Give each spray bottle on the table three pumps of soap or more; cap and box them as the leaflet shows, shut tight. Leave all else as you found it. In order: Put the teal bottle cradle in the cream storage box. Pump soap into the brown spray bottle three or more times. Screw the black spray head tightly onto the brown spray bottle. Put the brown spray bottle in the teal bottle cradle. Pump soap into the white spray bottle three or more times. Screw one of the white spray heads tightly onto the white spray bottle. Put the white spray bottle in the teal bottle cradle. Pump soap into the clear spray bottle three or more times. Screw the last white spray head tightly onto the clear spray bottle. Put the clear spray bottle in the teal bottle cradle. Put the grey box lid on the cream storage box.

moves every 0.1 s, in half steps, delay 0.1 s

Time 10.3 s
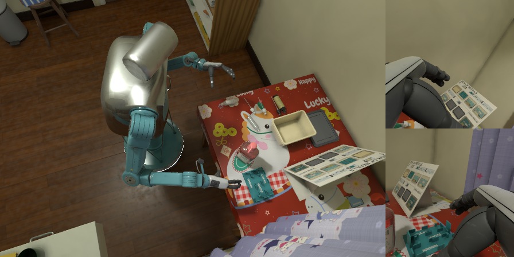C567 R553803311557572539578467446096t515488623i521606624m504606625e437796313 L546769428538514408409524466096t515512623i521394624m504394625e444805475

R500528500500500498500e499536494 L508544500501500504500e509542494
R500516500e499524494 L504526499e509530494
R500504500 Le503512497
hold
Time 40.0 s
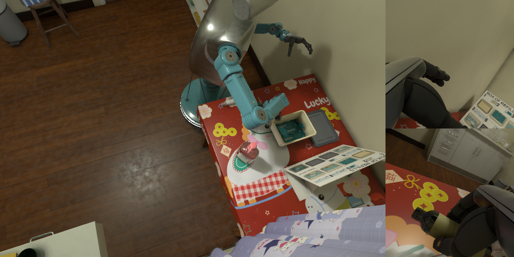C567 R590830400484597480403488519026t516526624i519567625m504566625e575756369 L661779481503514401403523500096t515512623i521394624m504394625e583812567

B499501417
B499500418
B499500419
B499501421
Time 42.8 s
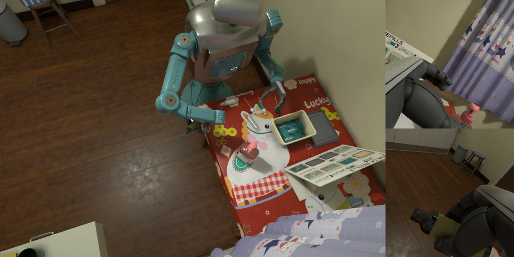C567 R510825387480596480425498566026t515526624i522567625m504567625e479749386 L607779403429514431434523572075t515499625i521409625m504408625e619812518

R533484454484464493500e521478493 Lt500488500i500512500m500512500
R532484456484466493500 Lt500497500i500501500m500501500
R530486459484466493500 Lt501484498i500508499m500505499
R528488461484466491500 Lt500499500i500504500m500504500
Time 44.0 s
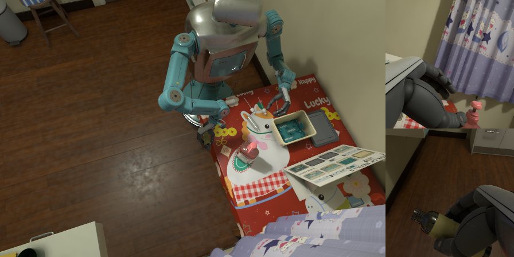C567 R529817361525581447404526493026t515526624i522567625m504567625e482739385 L609778391426535443454536581038t515479624i521427625m504426625e640809499

R521498473479468488500 L484504473501516467500
R521500475479468488500 L483506477501516465500
R521500475479468488500t505536485 L479506478501514465500
R519500475479470488500 L475508479501514465500
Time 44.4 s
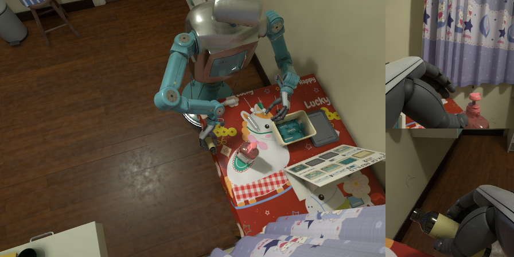C567 R535817354545570444411530466026t515526624i522567625m504567625e477740386 L606779385431554451474544586041t515481624i521426625m504426625e649803489

R521500475479470488500 L473510477501514467500
R520500477477470489500 L470510476503514467500
R522500477477470487500 L468508474501514465500
R520500479477470487500 L467506472501514465500
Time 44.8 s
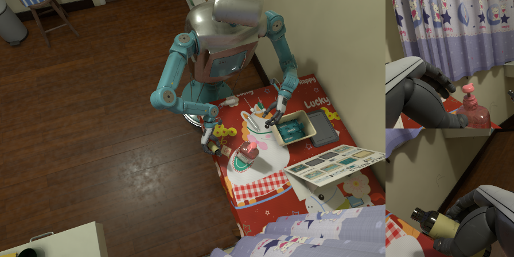C567 R540816349562557446424530443026t516526624i522567625m504567625e473742387 L601782381442570459494547588041t515481624i521425625m504425625e652798479

R522500479475472489500 L467506468501514465500
R522500479475472489500 L465504461501514465500
R524500477475472487500 L466502454503512465500
R524500478475472487500e484536512 L466498448503512465500
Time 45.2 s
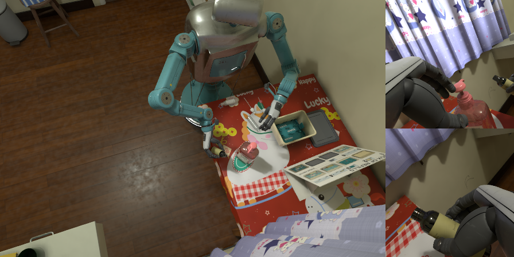C567 R546815345577542453440524423026t516526624i522567625m504567625e470746388 L595784374458583464516546588041t515481624i521425625m504425625e651792466

R524498480475472489500e486540511 L467496440501512465500
R524496480473474489500e492538510 L467492431501512465500
R526496478473474489500e500538508 L471490431501510467500
R528496480473474489500e502542510 L482492455500506480500
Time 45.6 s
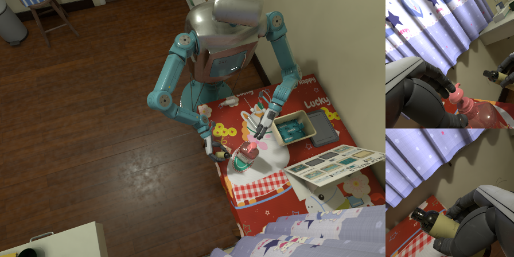C567 R551815341589527463459512410026t516526624i522567625m504567625e468753390 L589784361478592468534538586041t515481624i521425625m504425625e645782449

R529496482471474490500e510542508
R531494481472474492500
R533492481472474492500 L500498500
R533492481470476492500
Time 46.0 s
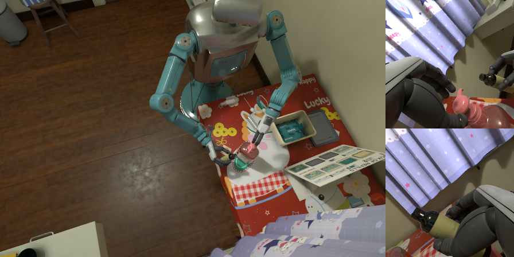C567 R558813338596515477477495403026t516526624i522567625m504567625e470761392 L587783356486594469540534585041t515481624i521425625m504425625e642777443

R535490480470476492500
R537490482470476494500
R535490482472476494500
R522494489483486496500
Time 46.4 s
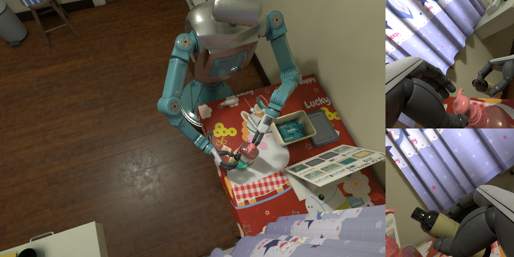C567 R565811334599507492494474404026t516526624i522567625m504567625e480766390 L586783356485594469540534585041t515481624i521425625m504425625e642778443

hold
R500498500
hold
hold
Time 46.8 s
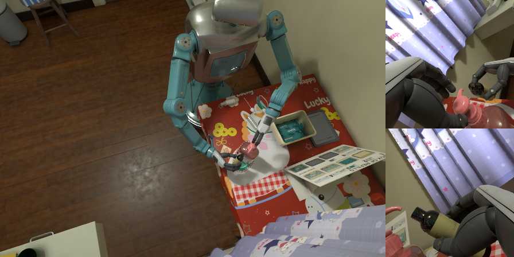C567 R568810333600505498500467406026t516526624i522567625m504567625e486768390 L586783356485594469540534585041t515481624i521425625m504425625e642778443

R506496501 L503518497
R515492503 L505532493
R521490504 L503526495
R519490502
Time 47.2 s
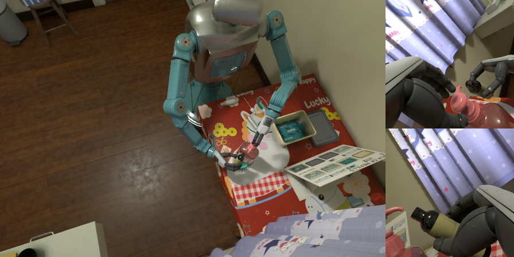C567 R569809333600505498500467406025t516526624i522567625m504567625e486768390 L587786355485594469540534585041t515481624i521425625m504425625e641779444

R517490502 L500500500
R517492502 L500502500
R513498501 L500514500
R504506501 L500528500
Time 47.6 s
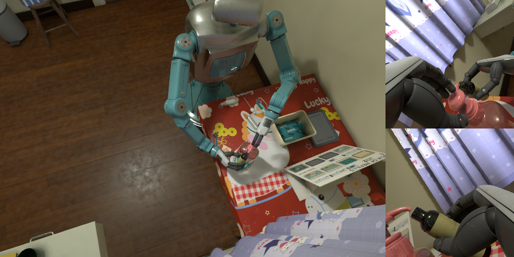C567 R573807334600505498500467406025t516526624i522567625m504567625e487767390 L587787355485594469540535585041t515481624i521425625m504425625e641779445

R500512500 L500534500
R500514498 L500540500
R500512498t503535485 L500538500
R500508498 L500538500m500500502
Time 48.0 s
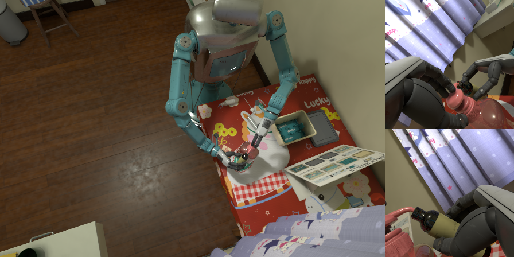C567 R574809334600505498500467406025t516526624i522567625m504567625e489769390 L587791355485593467539536584041t515481624i521425625m504425624e641782446

L500534500
Rt504539483i498474490m500484495 L502528500m500500503
R502496498 L502512500
R500490498 L500494500
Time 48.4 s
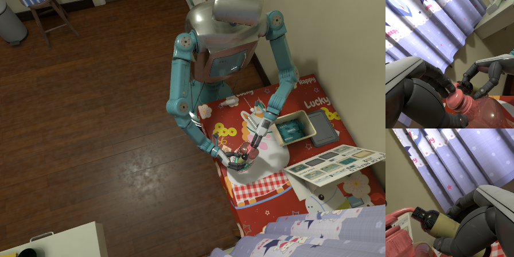C567 R574810334600505498500467406025t516526624i521567625m504567625e489769390 L587792355484593465539538584041t515481624i521425625m504425624e641783447

R500486498t502520491i501486495m501492498 L500482500m500501503
R500486498500498500500i501484493m500496499 L500480498
Rt499485507i502507503m500506505 L500486498
R500498500t499490506i500502502m500503504
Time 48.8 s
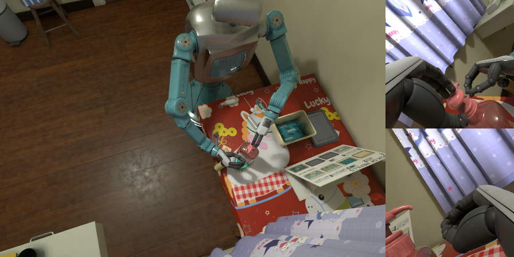C567 R574807334600505498500467406000t516548618i521555623m505552621e487768390 L587788355485593468540536585041t515481624i521425625m504426626e641780445

Rt499493505i502502502m500501503 L500498500502500500500m500500499
Rt500500502i501499501m500497501 Lm500500498
Rt500504501i500497501m500496501 L500500500500500500500
Rt500504500i500496500m500497500
